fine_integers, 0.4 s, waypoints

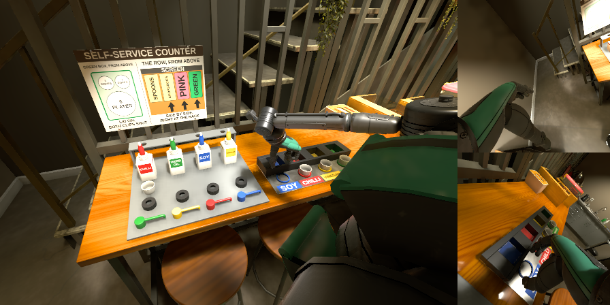R 322 -587 78, -1 -1 -100, -27 -96 1, 53, tips 15 13 124, 24 81 126, 7 81 125, -10 40 66, -21 39 60. L 326 375 537, 0 0 -100, -100 0 0, 96, tips 15 12 123, 21 -106 124, 4 -106 125, -13 -107 122, -28 -104 102. Base. Head -45 36. Camera 67 -62 524, 57 -57 -59, -71 -71 1
32247,-58691,7757,31056,-4301,-107,5290,1489,1296,12446,2410,8073,12560,655,8098,12547,-961,4009,6577,-2127,3880,5961,32582,37533,53697,22192,-22223,-40,9600,1503,1200,12308,2111,-10567,12423,399,-10621,12530,-1256,-10691,12154,-2816,-10436,10223,0,0,0,-7848,6267

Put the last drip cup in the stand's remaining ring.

41124,-46195,7929,31371,-2132,-64,5285,1453,1287,12445,2408,8093,12561,652,8113,12547,-962,4012,6594,-2108,3882,5965,32547,37523,53709,22189,-22222,-30,9600,1503,1200,12308,2111,-10567,12423,399,-10620,12530,-1256,-10691,12154,-2816,-10436,10223,-5,6,0,-7846,6266
